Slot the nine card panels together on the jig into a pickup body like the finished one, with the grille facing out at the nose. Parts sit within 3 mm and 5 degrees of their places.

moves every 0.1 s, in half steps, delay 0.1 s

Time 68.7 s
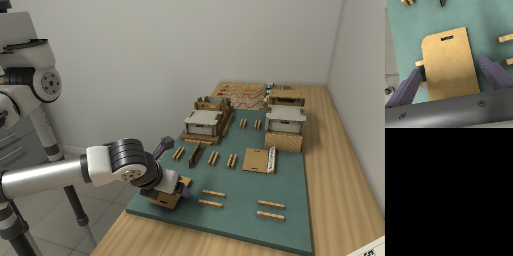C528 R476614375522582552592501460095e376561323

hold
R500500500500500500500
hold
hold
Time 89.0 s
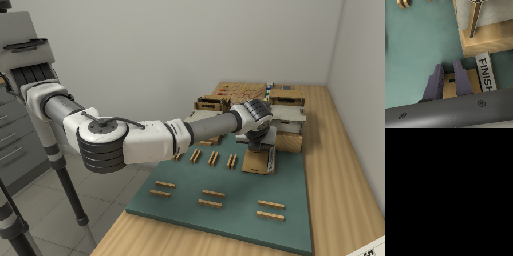C528 R544614420519580557595500469018e451560349

R479502447
R478502448
R481502454
R485504461
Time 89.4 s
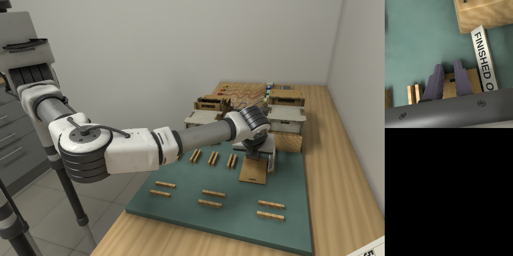C528 R540614409519580557595500468018e444560343

R490504473
R494500483
R497486489494500503500
R498470493489500503500
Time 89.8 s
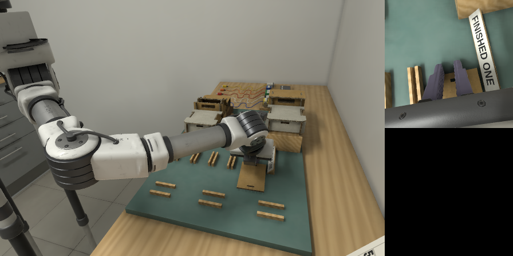C528 R538614404519580557595500468018e442559341

R497458489480500506500
R494458477472500509500
R494464466466500512500
R491474458466500512540
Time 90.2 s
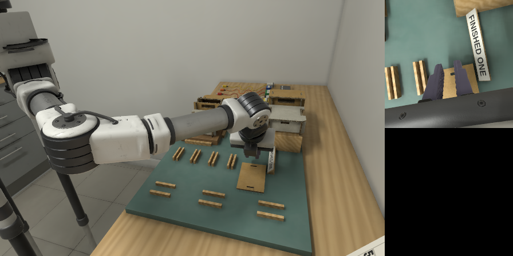C528 R537606400514589543595500468018e446546342

R489484453468500510540
R488496452469500509540
R490506462476500507540
R494514475483500506540
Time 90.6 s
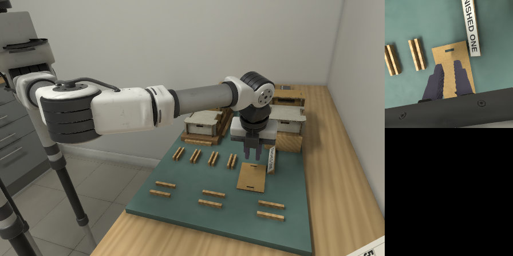C528 R535603391507597521595500468030e448537344

R497512486492500503540
R500506494499500501538
hold
hold
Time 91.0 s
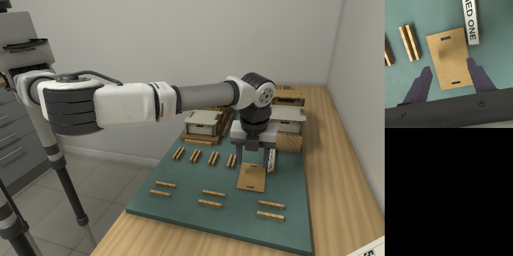C528 R534605388505598517595501468062e448537345

hold
hold
hold
R500514500500500497500
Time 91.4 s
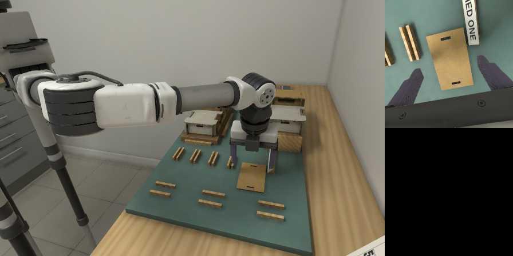C528 R534605388505598517595501468090e448537345

R501528499
R503540497
R501542499501498499500
R500536500
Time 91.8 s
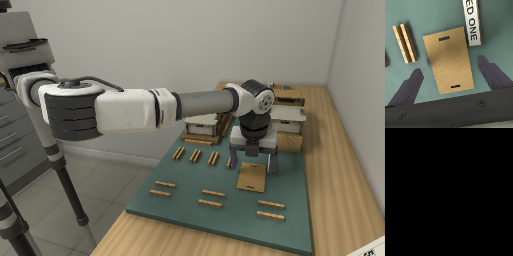C528 R535611388506598517595499468090e448541344

R499524499
hold
R500504500
R501500499500500500475
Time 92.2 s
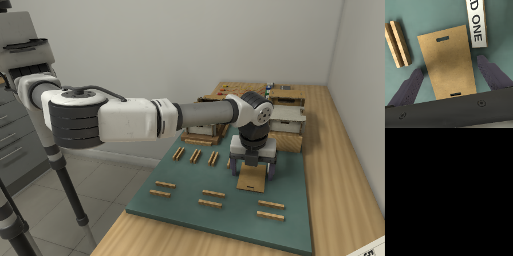C528 R534615388507598517595499469090e448543344

hold
hold
hold
hold
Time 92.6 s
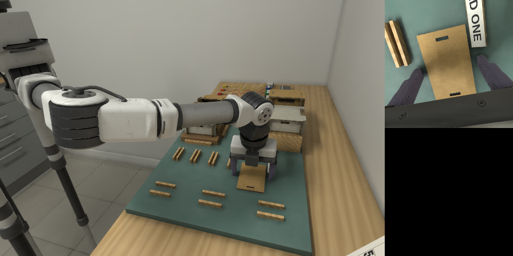C528 R534615387506598517595499469085e448543344

hold
hold
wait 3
R500480503500502500500
R499458507500506500500
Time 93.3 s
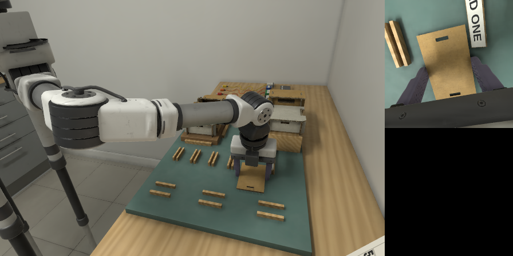C528 R534615387506598517595499469071e448542344

R495442520500518500500
R489436534500530500500
R485440550500536500500
R484448560500538500500
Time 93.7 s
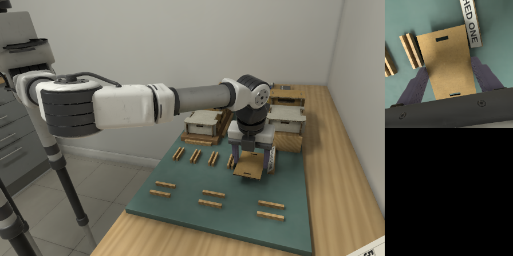C528 R533603393510598516589499454071e447533344

R484458565499538501500
R484464568499538501500
R481468571500538500500
R480472572500538500500
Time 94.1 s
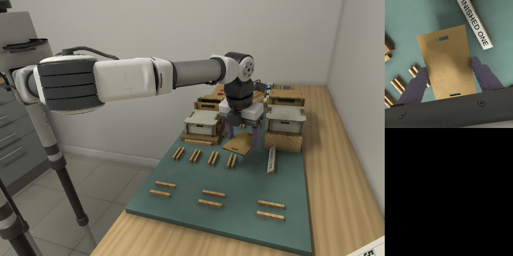C528 R530594407513598512573499431071e449525348

R480476572500538500500
R480478575501538501500
R480482575501538501500
R480484575500538500500
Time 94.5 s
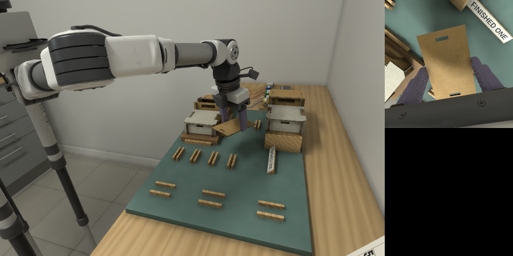C528 R525589423516598508551499414071e454518356

R480484575500538500500
R478486577500538500500e529492545
R480488575500538500500e533510543
R480492575501538501500e532504550
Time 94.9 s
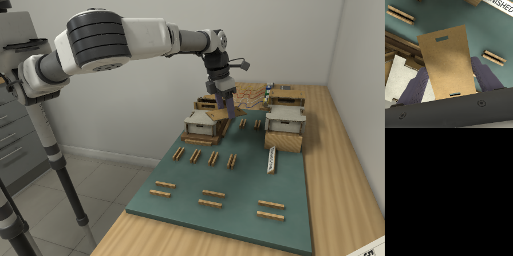C528 R521586439517598504525499403071e460515365

R480492575501538501500e529490559
R478492577500540500500e528488563
R480494578500538500500e532510562
R478498577500538500500e532520562
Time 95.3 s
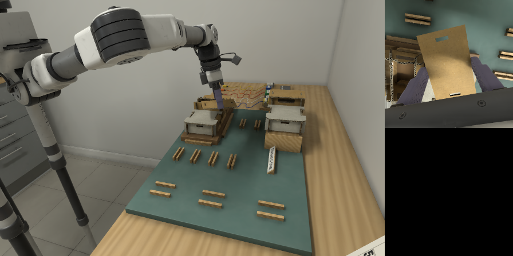C528 R517584456517598499496499400071e467515378

R478502577500538500500
R480504575500536500500
R482510564501524499500
R486514548501512499500
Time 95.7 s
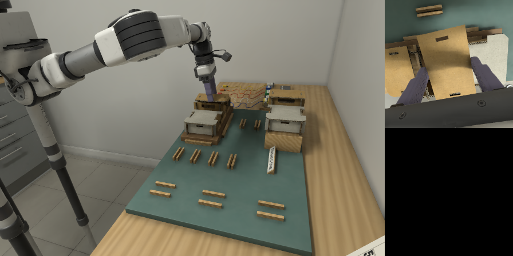C528 R512585472516599494471499404071e472516392

R493510524
R497504509501502501500
hold
hold
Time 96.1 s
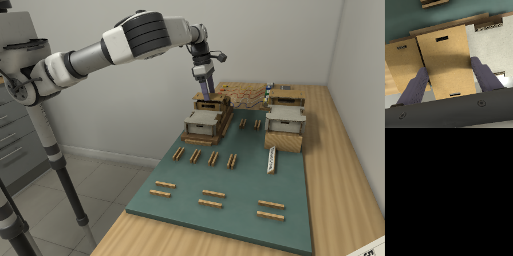C528 R511586476516599495467500406071e472517395

R500504500499500499500
R499510499
R497512500
R500510500
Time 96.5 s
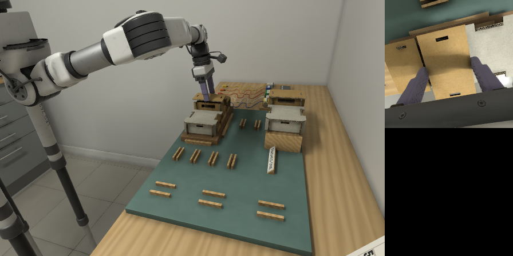C528 R511588476516598494467500406071e473517395

R506504500
R508504497
R510504498
R510504498501500499500
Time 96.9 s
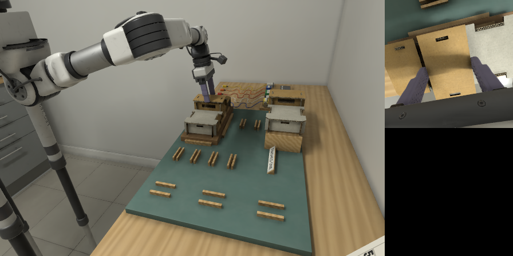C528 R512588476517598494467500406071e473518395

R503506500
R496504501
R493508502
R494510503
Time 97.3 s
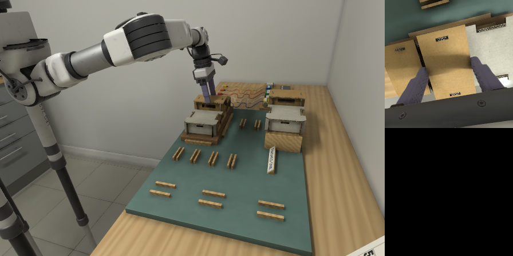C528 R512589476517598495467501406071e473518395

R497508500
hold
R500504500
hold
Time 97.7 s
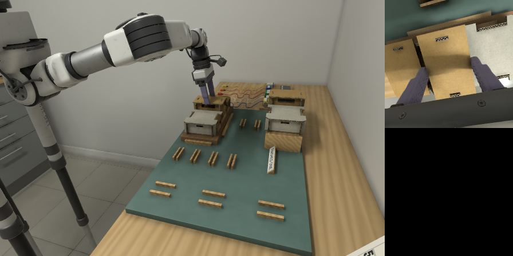C528 R511590476517598494467500406071e473518395

R500504500500500500510
hold
R500502500
hold
hold
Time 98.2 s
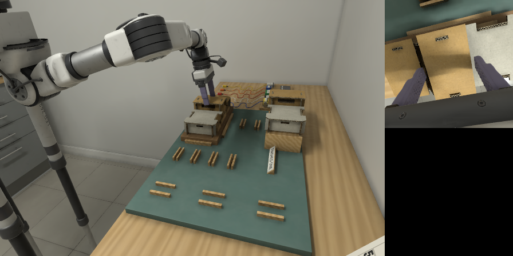C528 R511590476517598494467500406081e473518395

hold
hold
R500480500499500496500
R496460501496500490500
R486450503493500479500e493478502
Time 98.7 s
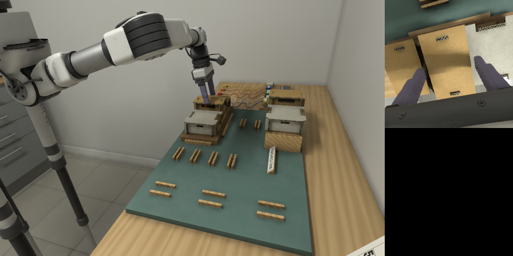C528 R511586476520598493467500406081e472515396

R476450505488500469500e499496501
R472452503487500465500e499492510
R466454506488500463500e495478517
R463456506488500463500e497484523
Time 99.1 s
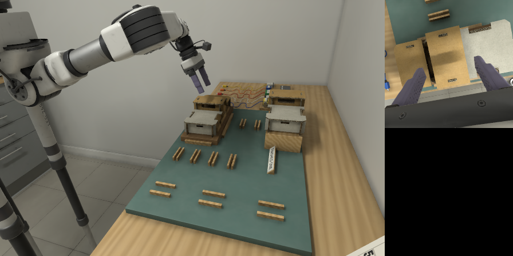C528 R505576477543589485467500406081e471512397

R465460508488500466500e499486530
R472466506491500475500e496482530
R479474505493500482500
R487486502
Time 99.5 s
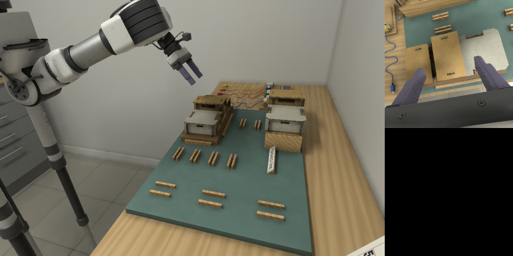C528 R499568479560577479467500406081e470509402

hold
hold
hold
hold
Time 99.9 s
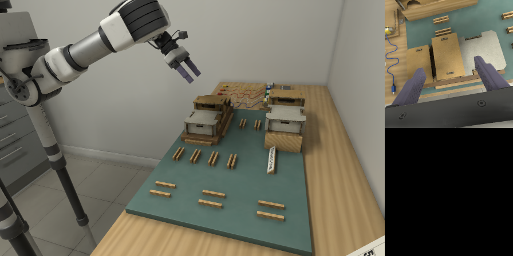C528 R498568479561577478467500406081e470508403

hold
hold
hold
hold
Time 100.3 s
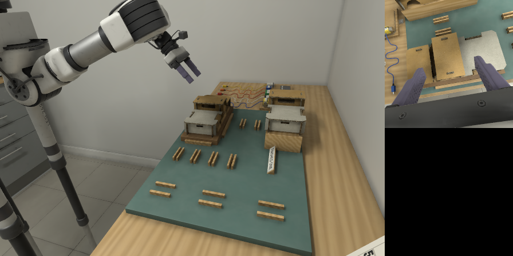C528 R498568479561577478467500406081e470508403

hold
hold
hold
hold
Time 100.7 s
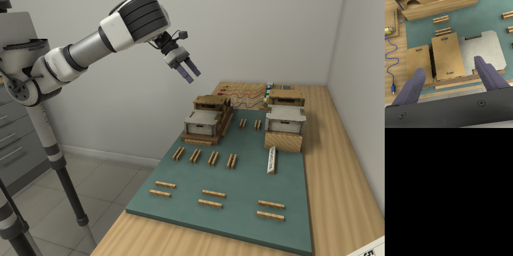C528 R498568479561577478467500406081e470508403

done
